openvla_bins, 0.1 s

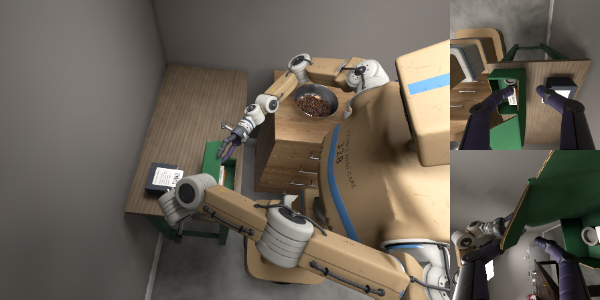R -17 30 879, -58 73 -37, 7 49 87, 38, tips 0 -31 145, 0 24 146. L -115 200 779, -1 30 95, -100 -9 2, 38, tips 0 28 146, 0 -27 147. Base. Camera 1856, 3 -49 -87

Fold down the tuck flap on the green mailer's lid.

126 126 125 127 141 121 91 128 130 129 128 128 129 128 128 128 128 128 128 78 128 128 128 128 128 128 128 128 128
